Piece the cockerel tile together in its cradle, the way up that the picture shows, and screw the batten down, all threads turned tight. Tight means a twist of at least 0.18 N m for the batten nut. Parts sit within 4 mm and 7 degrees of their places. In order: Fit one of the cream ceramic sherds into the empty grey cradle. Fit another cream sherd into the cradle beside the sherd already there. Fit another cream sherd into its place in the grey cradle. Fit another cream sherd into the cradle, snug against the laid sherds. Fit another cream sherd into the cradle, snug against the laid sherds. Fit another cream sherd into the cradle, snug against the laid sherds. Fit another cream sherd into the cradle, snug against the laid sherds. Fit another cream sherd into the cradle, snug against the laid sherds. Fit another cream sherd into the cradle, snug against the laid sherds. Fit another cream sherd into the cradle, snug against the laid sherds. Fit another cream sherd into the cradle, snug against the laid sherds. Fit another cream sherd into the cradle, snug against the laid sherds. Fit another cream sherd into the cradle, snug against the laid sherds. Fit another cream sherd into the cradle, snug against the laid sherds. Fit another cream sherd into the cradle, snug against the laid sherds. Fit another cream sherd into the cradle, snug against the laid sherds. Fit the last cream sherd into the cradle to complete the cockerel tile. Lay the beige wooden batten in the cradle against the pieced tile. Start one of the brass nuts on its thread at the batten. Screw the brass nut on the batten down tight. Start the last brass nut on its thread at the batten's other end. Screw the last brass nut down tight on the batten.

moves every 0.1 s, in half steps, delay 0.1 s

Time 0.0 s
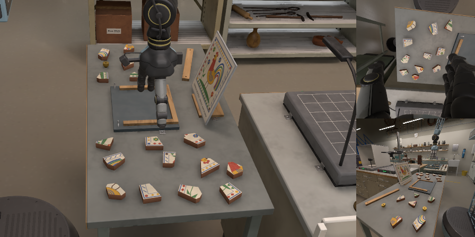C535 R496674513500600500481500598152t500408676i530590678m500590678r470590678e452498519

hold
R498502508
R497506521501500497500
R494514546500500493500
R491522572502502489500
R489528597503502486500
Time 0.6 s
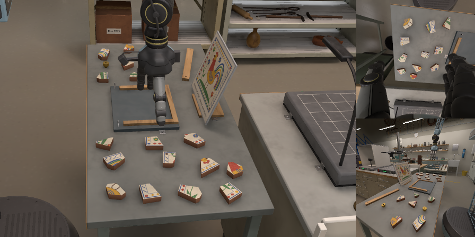C535 R495677523505600501482500598152t500408676i530590678m500590678r470590678e454499525

R490534614502500485500
R488536622504500483500
R486536623504502483500
R485538621504502483500
R485538621503500482500e526536611
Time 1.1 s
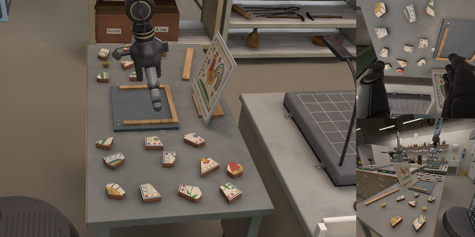C535 R492687555520598503483500599152t500408676i530590678m500590678r470590678e463505551

R488538622503500482500
R487538620504502483500
R485538621504502483500
R486538623503500482500e499552621
R486538623503500482500
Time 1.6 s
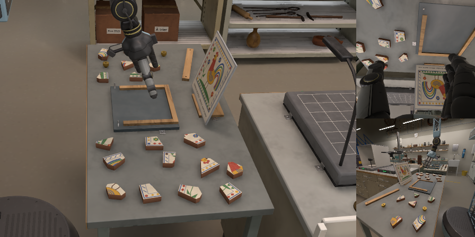C535 R489698589535593505485500599152t500408676i530590678m500590678r470590678e466517584

R487538620503500482500
R488532615504502483500
R488524603503502486500e471540595
R491512579502500489500e473526569
R495504551502500492500e479514545
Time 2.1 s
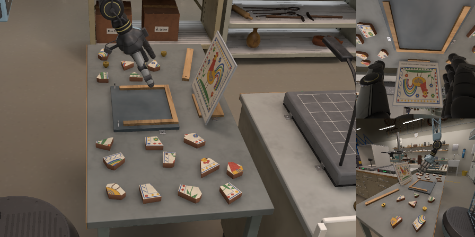C535 R486705617548588507486500599152t500408676i530590678m500590678r470590678e459529612

R497502525
R498500508
hold
hold
hold
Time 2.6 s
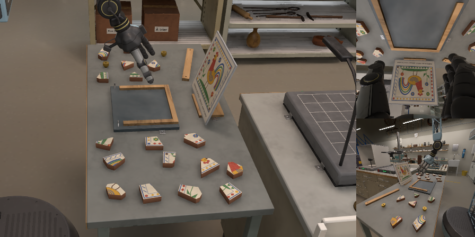C535 R486705621549587507486500599152t500408676i530590678m500590678r470590678e457529615

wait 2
Ri500501500r500501500
Ri500507497r500507497
R500500500i500517491r500517491
Ri500522487r500522487
Ri500517490r500517490
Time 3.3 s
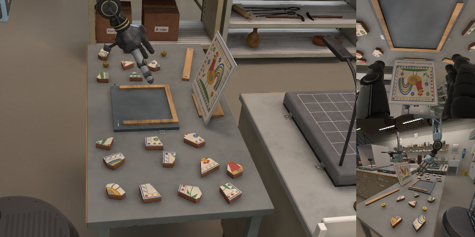C535 R486705621549587507486500599152t500407676i530605671m500590678r470605671e457529615

Ri500516489r500516489
Ri500511492r500511492
Ri500510492r500510492
hold
R501502497t500502500m500498500
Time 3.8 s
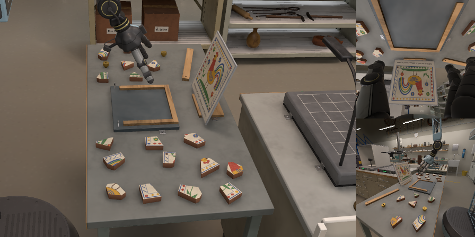C535 R486705621549587507486500599152t500407676i530624658m500590678r470624658e457529615

R503506486499500503500t500506500m500495500
R505514471500504507500t500508500m500492500
R508524450503522512500t500510500m500490500
R513532435503542515500t500510499m500490499
R513532432504564517500t500509499m500490499e519514481
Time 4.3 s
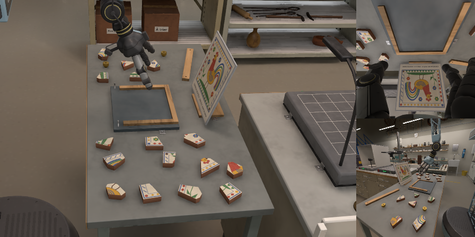C535 R488710610543590500503498600134t500419676i530625657m500577678r470625657e462532609

R511530436505582518500t500507500m500490500e509514496
R513528435506590517500t500506500m500490500e505514504
R513528435507590515500t500506500m500489500e504518507
R512526438510586512500t500507500m500489500e504522509
R511526439512582511500t500508499m500489500e498526523
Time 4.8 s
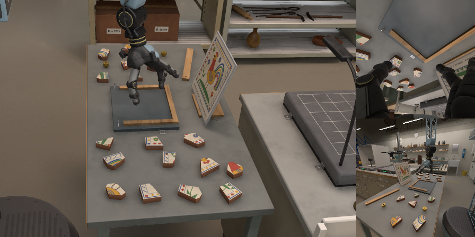C535 R490719592520596481575497566108t500429676i530625657m500561678r470625657e465537608

R511526436513582509500t500508499m500489500
R512528438515584505500t500509500m500489500e483552558
R512526438515586502500t500509500m500490500e501550528
R512526433516586499500t500509500m500495500e526542481
R511526436515586497500t500509500m500496500e540532451
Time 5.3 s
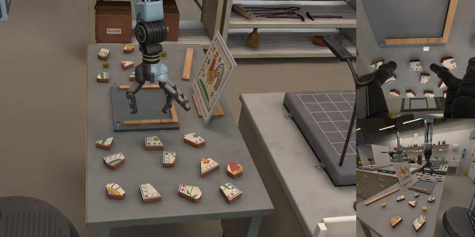C535 R493726575502599487599496491082t500441676i530625657m500546678r470625657e466549615

R509524447512586497500t500509500e538524447
R506518461509582496500t500509500e530520454
R502516470507580496500t500504500i500499501m500492499r500499501
R502514477504576495500t500501500i500499500m500499500r500499500
R502512485502574496500t500502500i500499500r500499500e511510481
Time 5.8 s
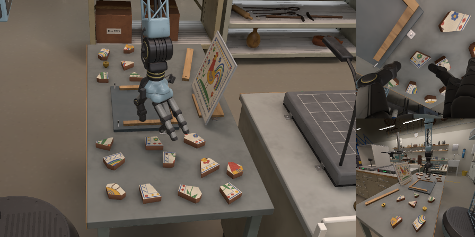C535 R495732565499600495563496423067t500450676i530624657m500541678r470624657e473554603

R502508492502572499500t500503500i500501499r500501499e506510491
R501508494502572499500e503510498
R503508493499572498500i500501500m500501500r500501500e504508495
R500508493499570498500e504508495
R501506494501570497500t500501500e504508495
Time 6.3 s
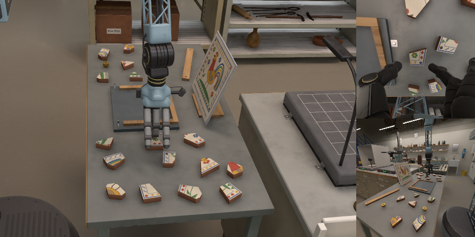C535 R495734562498600496499496400067t500453676i530626656m500544678r470626656e475557601

R501508494502572499500
R500508493500572500500
R500508493499570498500e504510495
R501508494499570498500e501508502
R502508496499570498500e501510502
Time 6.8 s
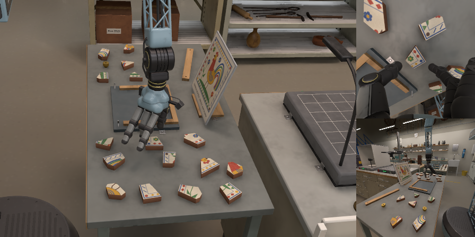C535 R495736561497600498436497423067t500453676i530625657m500544678r470625657e476559600

R502508496500568500500
R501506494500566500500
R500506496500550500500
R499504498500532500500
R499502498500516500500
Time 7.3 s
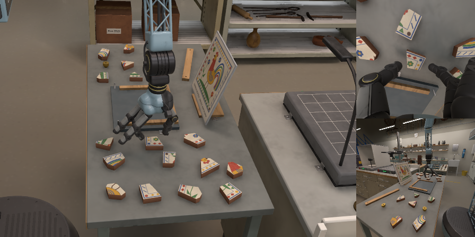C535 R495738560497600499406497465067t500453676i530625657m500544678r470625657e477561598

hold
hold
hold
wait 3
R499508503
R499518506
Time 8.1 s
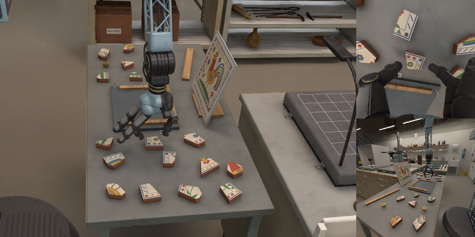C535 R495739560497600499406497467067t500453676i530625657m500544678r470625657e477561597

R498528504e501530509
R499534503e501532509
R501532502e504532500
R500524500e503520498
Re502508496
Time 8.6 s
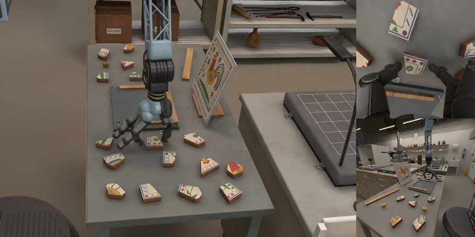C535 R495746561497600499406497467067t500453676i530625657m500544678r470625657e478569598

hold
hold
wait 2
Rt500510500i500501498m500491500r500501498
R500500500
Ri500503497r500503497
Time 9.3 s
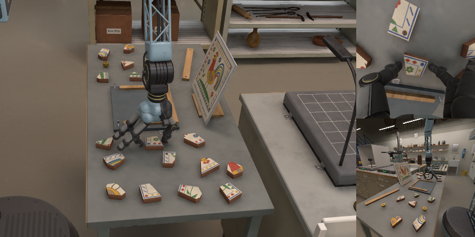C535 R495747561497600499406497467059t500457676i530624658m500540678r470624658e478569598

hold
Rm500498500
Rt500503500m500497500
Rt500504499m500496500
Rt500505499m500495500
Rt500505499m500494500
Rt500506499m500493499
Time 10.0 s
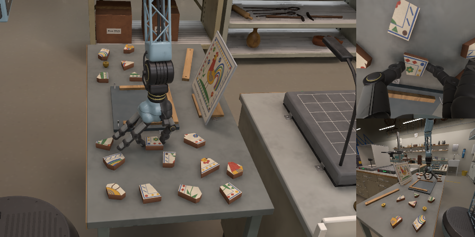C535 R495747561497600499406497467048t500463676i530625656m500535679r470625656e478569598

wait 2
R500488500
R499472503498496501500
R501450516500482500500
R498434534500462500500
R497438554500438500500e466442550
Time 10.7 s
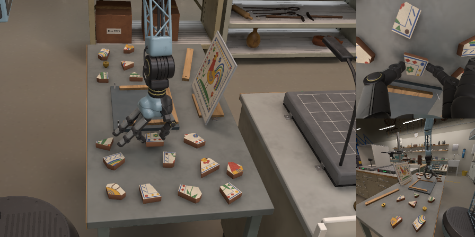C535 R495739563497600499409497458048t500463676i530625656m500535679r470625656e475560601

R498452570500420500500
R497474578498412501500
R497490578498412501500e471484544
R496500579500412500500e476492537
R497500578502412499500e479492530
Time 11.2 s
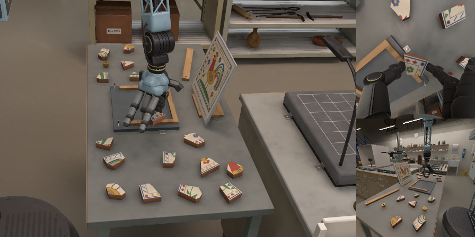C535 R495730583499600496465496406048t500463676i530625656m500535679r470626656e467552614

R497500578500412500500e481492526
R499498577500414500500e484490520
R497498578502414499500e484492520
R496498576502412499500e486494519
R497498578500412500500e486496519
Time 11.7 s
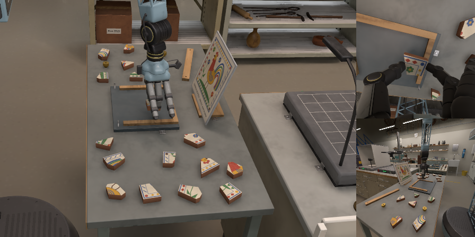C535 R494730604502600497547496412048t500463676i530625656m500535679r470626656e462550621

R498500575500412500500e486498519
R496500576500412500500e484500520
R498500575500414500500e486502519
R498502575500414500500e487504518
R498504575502416499500e487510520
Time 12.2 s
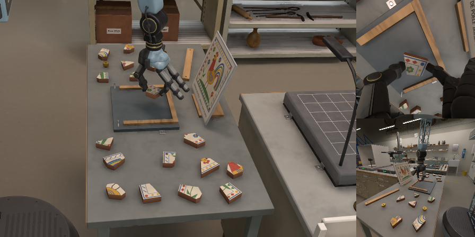C535 R494731625504600499597496477048t500463676i530625656m500535679r470626656e457551627

R497512566500424500500e492518517
R498520556500436500500e498524511
R500520540503454501500e500522507
R500516522503472501500e502518503
R499506510500488500500e505508497
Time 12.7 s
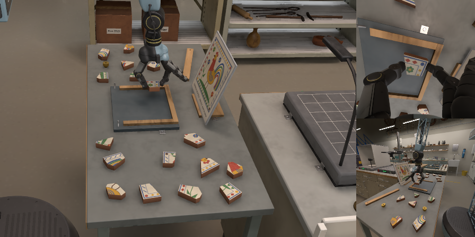C535 R493735640503600501593497536048t500463676i530625656m500535679r470626656e455556632

Re504500495
hold
hold
hold
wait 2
R496506500
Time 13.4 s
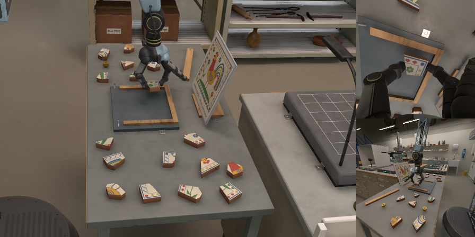C535 R493736641503600501592497539048t500463676i530625656m500535679r470626656e455556631

R491514501
R493524500
R496528498
R499526498
R500516500
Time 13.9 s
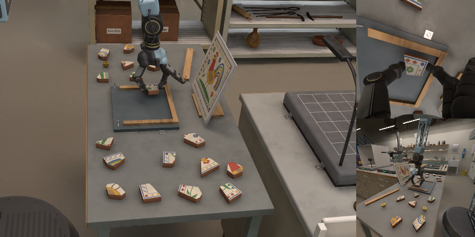C535 R492741641503600501592497539048t500463676i530625656m500535679r470626656e456562631

R499508498
hold
hold
hold
Rt500499500m500512500
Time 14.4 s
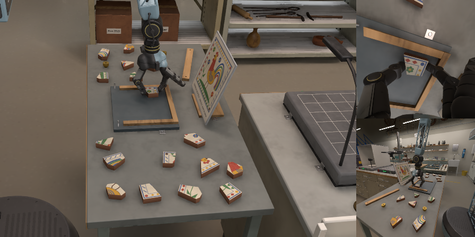C535 R492743641503600501592497539048t500463676i530625656m500535679r470626656e457563631

Rm500513500
Rm500513500
R500500500m500505500
Rm500499500
Rm500496500
Rm500497499
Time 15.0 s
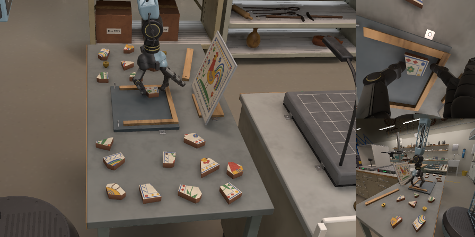C535 R492743641503600501592497539061t500463676i530625656m500547679r470625656e457563631

hold
hold
R497496499503500491500
R496494498508500483500
R494492494510500475500
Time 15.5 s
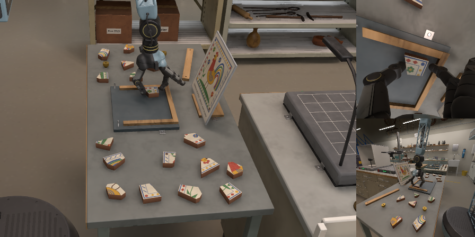C535 R491742641510599504592490538058t500463676i530625656m500545678r470626656e460561627

R493490493514500470500e548490431
R492488495514498470500e545496433
R493488500513500472500e534506450
R493492497510500479500e523512466
R496498498505500490500e513510482
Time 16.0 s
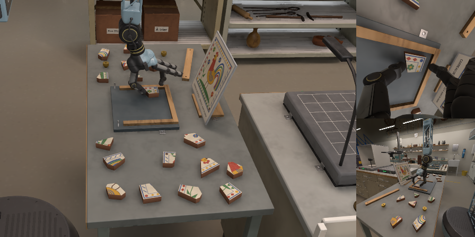C535 R490739640534593514585463536058t500463676i530626656m500545678r470626656e469560614

hold
hold
R499500498
hold
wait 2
R509500503
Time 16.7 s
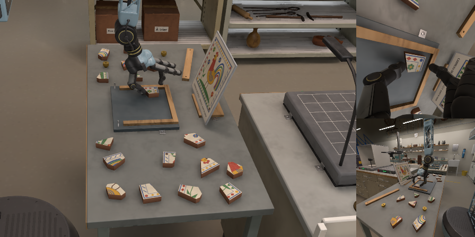C535 R490739640535592515585462536058t500463676i530626656m500545678r470626656e470561613

R520500509
R528500513t500501500
R531500516
R524500511t500502500
R517500508t500502500
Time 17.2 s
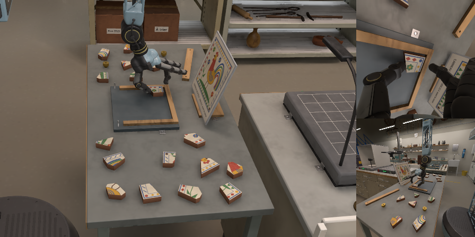C535 R497740643535592515585462536058t500463676i530626656m500545678r470626656e469561614

Rt500502500
hold
Rt500501500
Rt500499500
hold
Rt500498499
Rt500499500
hold
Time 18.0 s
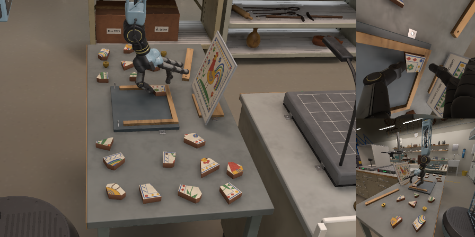C535 R498740643535592515585462536058t500463676i530626656m500545678r470626656e469561615

hold
R496488498t500491500i500500499m500499500r500499500
R492476491t500489500m500501500
R487466468497508509500i500501499r500501499
R487462442495518518500i500504496r500505496
R498468416493528523500r500505496
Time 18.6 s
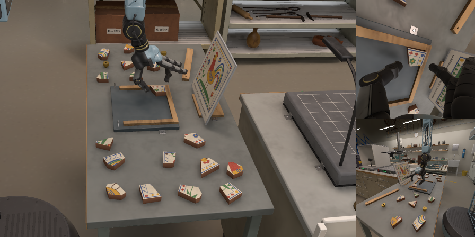C535 R495733637530595511589468531069t500453676i530622659m500545678r470623659e468553612

R513480394492534524500i500504497r500502498
R531490385496538519500i500502498
R544496386498538511500r500501499
R550498385500538507500
R549498388499538506500
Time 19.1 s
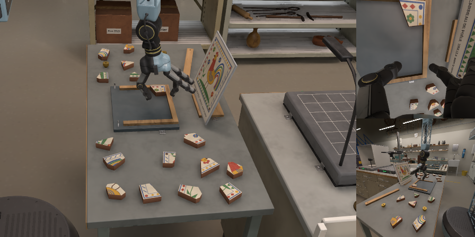C535 R503730607518598500598482499070t500452676i530624657m500545678r470623658e474548599

R549500390499538506500r500502498
R549500390500538504500
R547500389502538506500
R549498388502538506500
R549498390500538504500
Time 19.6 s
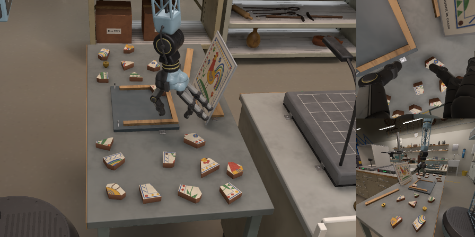C535 R516730576512599496592488464070t500452676i530624657m500545678r470623659e479549584

R547500392500538504500
R549500390503536505500e514526467
R550502389502536503500e514530467
R554508399502534503500r500503497e516540469
R559518410502532503500e516556473
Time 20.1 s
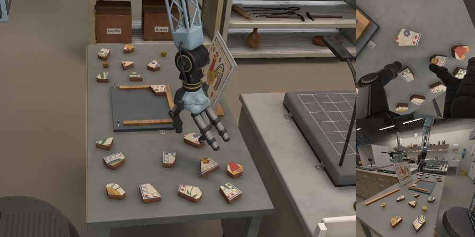C535 R530731547505600495575493434070t500452676i530624657m500545678r470623659e483557575

R560526426504526502500e514562474
R554530444504520502500
R543524463501514502500
R526516481500508500500
R512506492
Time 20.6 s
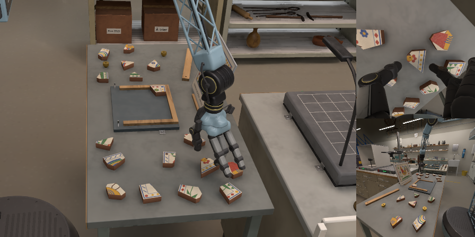C535 R542737533501600497562497422070t500452676i530624657m500545678r470622659e486572570

hold
R500500500
hold
hold
hold
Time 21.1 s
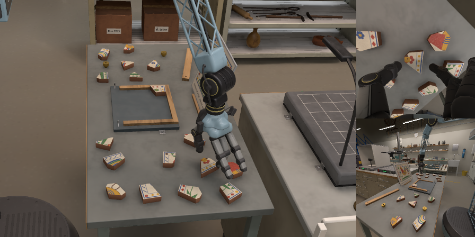C535 R543738533502600497562496422070t500452676i530624657m500545678r470622659e486572570

hold
R499508503
R499520506
R497532507
R499536506
R499532503
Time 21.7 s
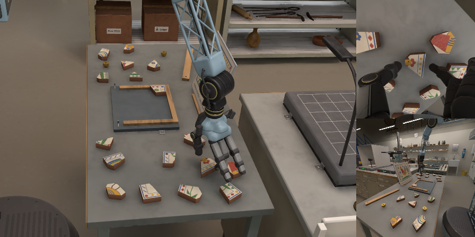C535 R542744534502600497562497422070t500452676i530624657m500545678r470622659e487578570

R500524500
R500512500
hold
R500500500
hold
R500500500500502500500
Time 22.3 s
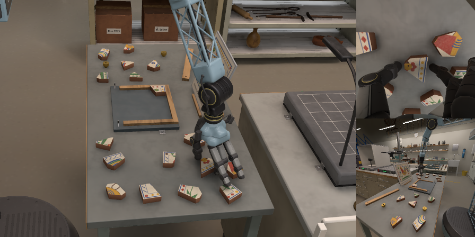C535 R542747534502600497562496422070t500452676i530624657m500545678r470622659e487581569

hold
hold
Rt500509500i500502498m500491500r500505495
hold
hold
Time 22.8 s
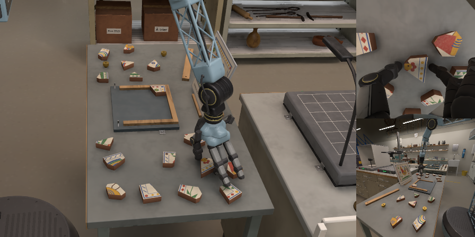C535 R542747534502600497561496421059t500457676i530626656m500540678r470623659e487581569

Rr500505495
hold
Rt500504500m500497500
Rt500505500m500496500
Rt500506499m500495500
Rm500494500
Rm500493499
Rm500492499
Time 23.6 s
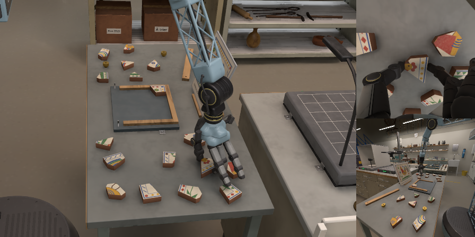C535 R542747534502600497561496421052t500462676i530626655m500538679r470624657e487581569

hold
R500498500
R500488500
R498472501
R489450516
R479434537
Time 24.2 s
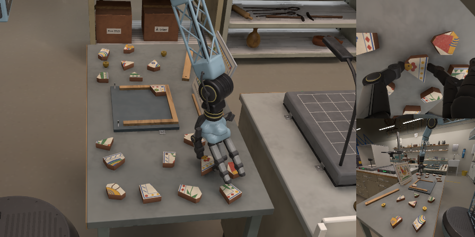C535 R542741536502600497561496421052t500462676i530626655m500537679r470624657e486575570

R465434568500496500500
R453446590500492500500
R445470604500486500500e477448567
R443490608499480503500
R441500609499478503500
